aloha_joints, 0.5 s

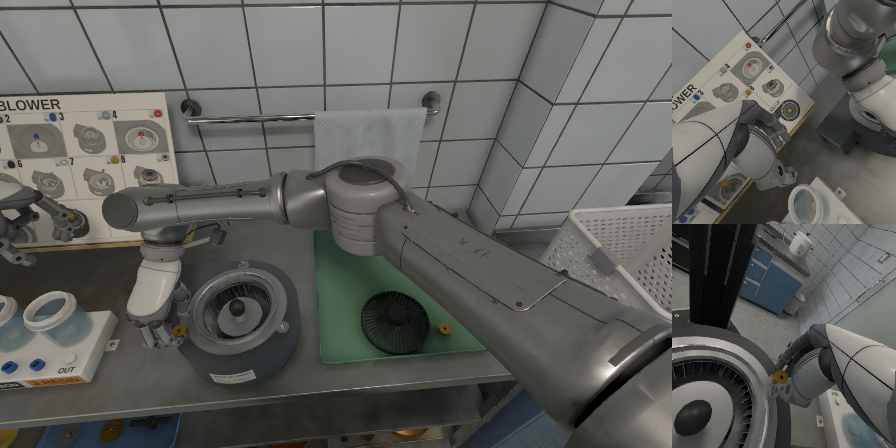R joints 87 -4 -78 63 120 -77 -84, 453 258 117, 0 0 -100, -94 33 0, 18, tips 16 32 134, 26 66 136, 6 66 135, -11 44 68. L joints 37 107 -45 129 82 -39 27, 530 437 278, 0 0 -100, -94 34 0, 40, tips 14 -22 134, 25 -79 135, 7 -79 135, -11 -43 71. Torso joints 748. Base. Camera 138 -3 661, 72 -7 -69, -9 -100 0
[0.640, 1.867, -0.778, 2.257, 1.428, -0.672, 0.469, 0.39, 0.014, -0.022, 0.134, 0.025, -0.079, 0.135, 0.007, -0.079, 0.135, -0.011, -0.043, 0.071, 1.514, -0.071, -1.356, 1.104, 2.096, -1.347, -1.465, 0.17, 0.016, 0.032, 0.134, 0.026, 0.066, 0.136, 0.006, 0.066, 0.135, -0.011, 0.044, 0.068, 0.748, 0.000, 0.000, 0.000]

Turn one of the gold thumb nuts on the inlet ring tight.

[0.638, 1.866, -0.780, 2.256, 1.426, -0.670, 0.469, 0.39, 0.014, -0.022, 0.134, 0.025, -0.079, 0.135, 0.007, -0.079, 0.135, -0.011, -0.044, 0.071, 1.466, 0.116, -1.424, 1.471, 1.863, -0.916, -0.769, 0.02, 0.017, 0.048, 0.130, 0.024, 0.058, 0.133, 0.007, 0.058, 0.132, -0.011, 0.045, 0.063, 0.748, 0.000, 0.000, 0.000]
